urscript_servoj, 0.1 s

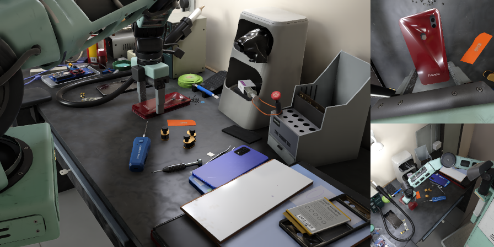R joints -39 80 47 60 -56 61 66, 553 444 22, 0 0 -100, 34 -94 0, 76. Torso joints 680. Camera 339 -527 493, 27 84 -47, 95 -31 0
servoj([-0.6844, 1.3918, 0.8217, 1.0396, -0.9699, 1.0626, 1.1446])
rq_move(78)
set_torso([0.680])

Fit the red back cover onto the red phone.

servoj([-0.6864, 1.3978, 0.8184, 1.0390, -0.9708, 1.0569, 1.1459])
rq_move(85)
